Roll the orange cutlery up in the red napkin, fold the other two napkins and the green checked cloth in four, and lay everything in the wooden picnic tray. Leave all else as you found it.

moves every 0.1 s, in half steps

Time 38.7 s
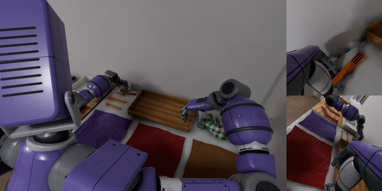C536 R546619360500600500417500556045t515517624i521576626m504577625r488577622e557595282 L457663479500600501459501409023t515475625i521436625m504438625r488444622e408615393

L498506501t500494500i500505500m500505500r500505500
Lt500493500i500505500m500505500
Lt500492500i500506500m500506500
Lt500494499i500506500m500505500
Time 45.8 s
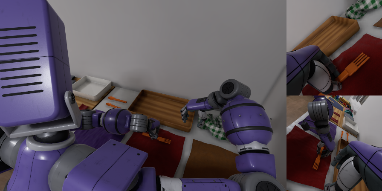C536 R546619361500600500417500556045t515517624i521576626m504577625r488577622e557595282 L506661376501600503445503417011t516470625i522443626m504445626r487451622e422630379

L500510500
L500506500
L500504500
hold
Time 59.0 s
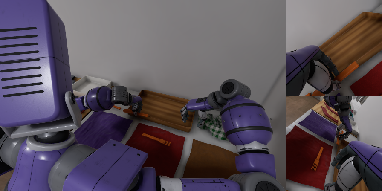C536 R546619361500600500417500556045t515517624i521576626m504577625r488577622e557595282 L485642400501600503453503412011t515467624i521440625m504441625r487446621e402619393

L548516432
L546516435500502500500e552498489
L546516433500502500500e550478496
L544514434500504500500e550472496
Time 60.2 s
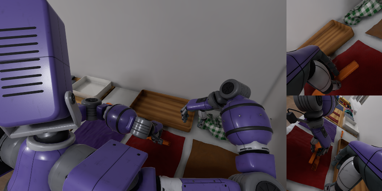C536 R546619361500600500417500556045t515517624i521576626m504577625r488577622e557595282 L508655366501600503449503414011t515467624i521440625m504441625r487446621e431616383

L502528499e497496503
L500526500e496506500
L500522500
L498518501
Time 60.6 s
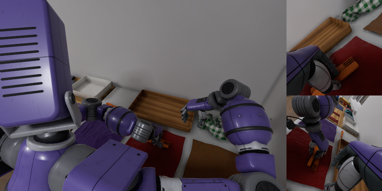C536 R546619361500600500417500556045t515517624i521576626m504577625r488577622e557595282 L509660365501600503449503414011t515467624i521440625m504441625r487446621e431616383

L500514500
L500510500
L500506500
L500504500
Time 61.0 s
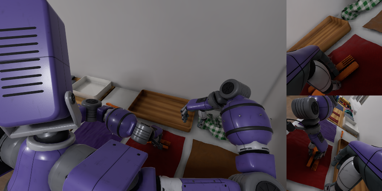C536 R546619361500600500417500556045t515517624i521576626m504577625r488577622e557595282 L509662366501600503449503414011t515467624i521440625m504441625r487446621e431618383

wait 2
Lt499489497i499506498m500505498r501501500
Lt500496499i500502499m500502499
Lt500501500i500499500m500499500r500499500
L500498500t500501500r499498500
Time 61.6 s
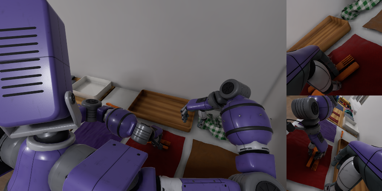C536 R546619361500600500417500556045t515517624i521576626m504577625r488577622e557595282 L509662365501600503449503414013t515468625i521439625m504441625r487446621e431618382

Lt500501500i500498500m500498500r499497500
Lt500502500i500497500m500497500r500497500
Lt500504500i500495500m500494500r500494500
Li500497500r500490500
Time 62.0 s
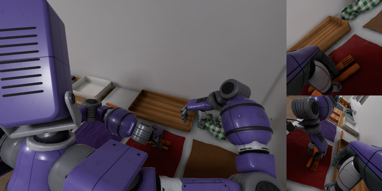C536 R546619361500600500417500556045t515517624i521576626m504577625r488577622e557595282 L509662365501600503449503414021t515472625i521435625m504436625r487440621e431618382

Lt500502500m500497500r500492500
hold
Lr501499500
hold
L500498500
L500496500
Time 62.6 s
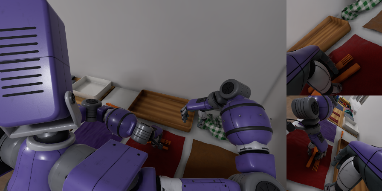C536 R546619361500600500417500556045t515517624i521576626m504577625r488577622e557595282 L509662365501600503449503414024t515473625i521434625m504434625r488434621e431618382

L500492500
L500488500
L500486500
hold
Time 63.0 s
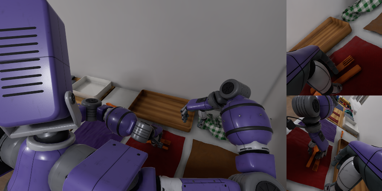C536 R546619361500600500417500556045t515517624i521576626m504577625r488577622e557595282 L509660365501600503448503414024t515473625i521434625m504434625r488434621e431617383

hold
hold
L500496500t500503500i500496501m500497500r500496500
L500490500
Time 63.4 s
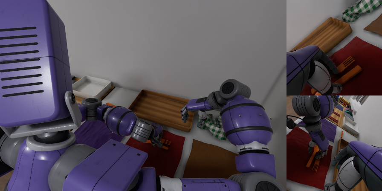C536 R546619361500600500417500556045t515517624i521576626m504577625r488577622e557595282 L509659365501600503449503414025t515473625i521434625m504433625r488433621e431617383

L498482501i500497500
L496478502m500499500e501484508
L494472507e498470516
L488468512e493460520
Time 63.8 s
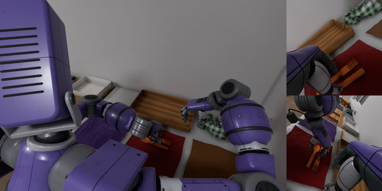C536 R546619361500600500417500556045t515517624i521576626m504577625r488577622e557595282 L507653367501600503449503414030t515476625i521431625m504431626r488430621e431613385

L477468523500498500500e480466524
L468474533e466480527
L457480546e447486533
L447486555
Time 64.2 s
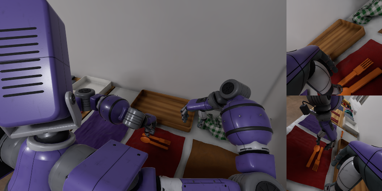C536 R546619361500600500417500556045t515517624i521576626m504577625r488577622e557595282 L500648375501600503449503414030t515476625i521431625m504431626r488430621e424607391

L443486561
L441488562
L441488562500498500500
L442488563e423484519
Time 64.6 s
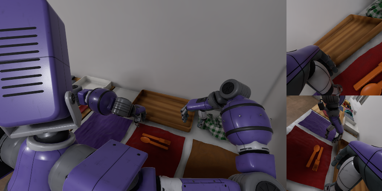C536 R546619361500600500417500556045t515517624i521576626m504577625r488577622e557595282 L487645388501600503450503414030t515476625i521431625m504431626r488430621e407606397

L442488563e422480515
L443488561e424484510
L441490562500498500500e425494503
L443494561e428500498
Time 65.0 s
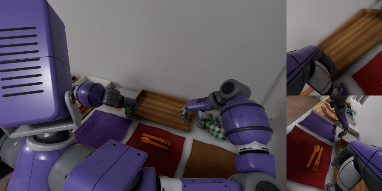C536 R546619361500600500417500556045t515517624i521576626m504577625r488577622e557595282 L475643402501600503450503413030t515476625i521431625m504431626r488430621e390603399

L446498562
L448504563
L450506562
L451510559500498500500
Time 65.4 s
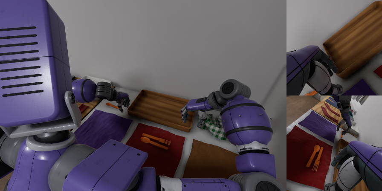C536 R546619361500600500417500556045t515517624i521576626m504577625r488577622e557595282 L463644415501600503451503413030t515476625i521431625m504431626r488430621e376602398

L454512561
L454512561
L452512561e459490489
L453512559500498500500
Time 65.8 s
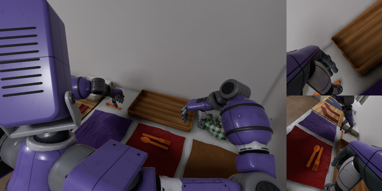C536 R546619361500600500417500556045t515517624i521576626m504577625r488577622e557595282 L453646429501600503451503413030t515476625i521431625m504431626r488430621e366602395

L455512558
L460516554
L463518546
L473520535
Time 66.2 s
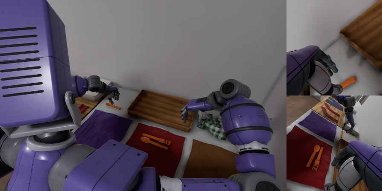C536 R546619361500600500417500556045t515517624i521576626m504577625r488577622e557595282 L446649438501600502452503412030t515476625i521431625m504431626r488430621e361601393

L483524522
L491528510
L495528504
L498526501
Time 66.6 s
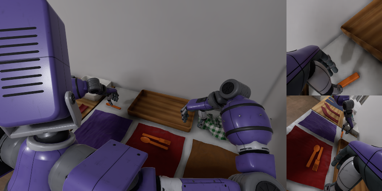C536 R546619361500600500417500556045t515517624i521576626m504577625r488577622e557595282 L443656442501600503452503412030t515476625i521431625m504431626r488430621e360603392

L500524500
L500520500
L502514499
L500508500e501494502
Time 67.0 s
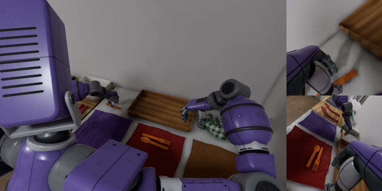C536 R546619361500600500417500556045t515517624i521576626m504577625r488577622e557595282 L443660442501600503452503412030t515476625i521431625m504431626r488430621e360605392

Le501494502
hold
hold
L502502499
L502504499
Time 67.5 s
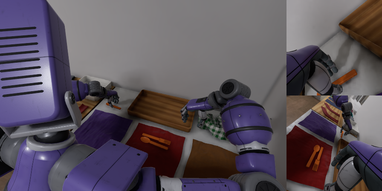C536 R546619361500600500417500556045t515517624i521576626m504577625r488577622e557595282 L443660442501600503452503412030t515476625i521431625m504431626r488430621e360605392

L500506500
L500508500
L500510500
L500510500
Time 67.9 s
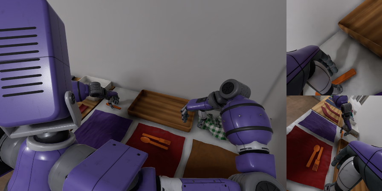C536 R546619361500600500417500556045t515517624i521576626m504577625r488577622e557595282 L443661442501600503452503412030t515476625i521431625m504431626r488430621e360605392

L500510500
L500508500
L500506500
L498504501
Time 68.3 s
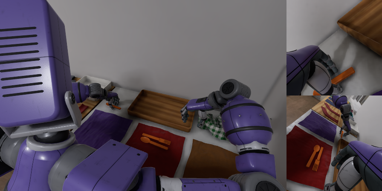C536 R546619361500600500417500556045t515517624i521576626m504577625r488577622e557595282 L443663442501600503452503412030t515476625i521431625m504431626r488430621e360606392

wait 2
L500502500
hold
Lt500496500i500503500m500503500r500502500
Lt500494500i500505500m500505500r500504500
Lt500494500m500506500r500504500
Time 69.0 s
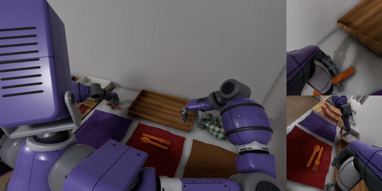C536 R546619360500600500417500556045t515517624i521576626m504577625r488577622e557595282 L443663442501600503452503412023t515473625i521434625m504435626r488433621e360606392

Lt500493500i500505500m500506500r500504500
Lt500493500i500505500m500506500r500504500
Lt500493499i500505500m500506500r500504500
Lt500492499i500505500m500506500r500504500
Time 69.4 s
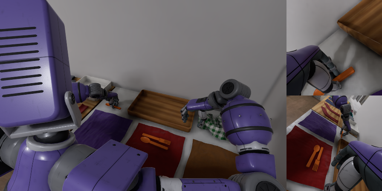C536 R546619361500600500417500556045t515517624i521576626m504577625r488577622e557595282 L443663442501600503452503412013t515468625i521439626m504441626r488438621e360606392

Lt500496499i500501500m500502499r500505500
Lt501491497i499503498m500502498r500508500
Lt501485495i499506497m500504497
Lt501483494i499508497
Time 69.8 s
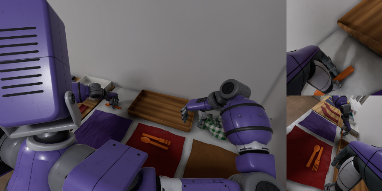C536 R546619361500600500417500556045t515517624i521576626m504577625r488577622e557595282 L443663442501600503452503412012t515467625i521439625m504441625r488444622e360606392

Lm501505498
hold
L500502500t500485495i500509497
Lm500505498r500502499
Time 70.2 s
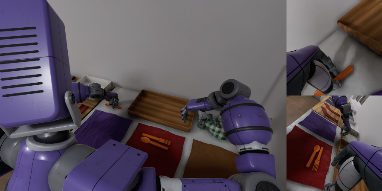C536 R546619361500600500417500556045t515517624i521576626m504577625r488577622e557595282 L443663442501600503452503412011t516466624i521439625m504441625r487445622e360606392

hold
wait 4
L500500500
L500498500
L500496500
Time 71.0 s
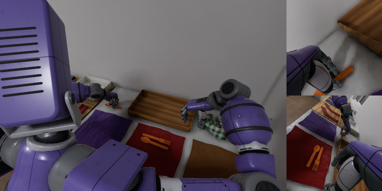C536 R546619361500600500417500556045t515517624i521576626m504577625r488577622e557595282 L443663442501600503452503412011t516466624i521439625m504441625r487445621e360606392

L500490500
L500486500
L500484500
L502482499
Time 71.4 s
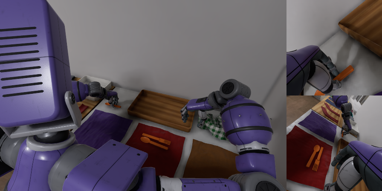C536 R546619361500600500417500556045t515517624i521576626m504577625r488577622e557595282 L443660442501600503452503412011t515466624i521439625m504441626r487446621e360605392

L505480496t499485495
L509478490
L514476486
L517470480
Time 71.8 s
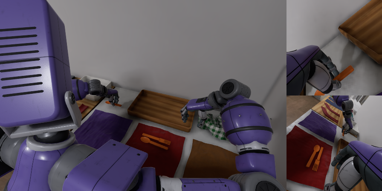C536 R546619361500600500417500556045t515517624i521576626m504577625r488577622e557595282 L445655439501600503452503412011t515466624i521439625m504441626r487446621e360604392

L520468476
L520470474
L521470474e512486508
L519472477
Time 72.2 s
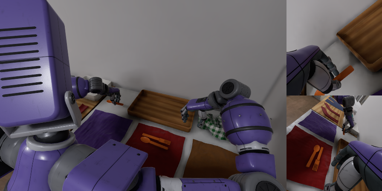C536 R546619361500600500417500556045t515517624i521576626m504577625r488577622e557595282 L450648434501600503452503412011t515466624i521439625m504441626r487446621e362602394

L516478482
L511486489
L506490493
hold
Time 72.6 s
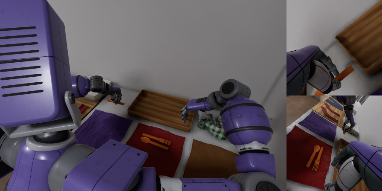C536 R546619361500600500417500556045t515517624i521576626m504577625r488577622e557595282 L452645431501600503452503412011t515466624i521439625m504441626r487446621e364601395

hold
hold
L506500493
L512500486t499486495m500506497
L522498475
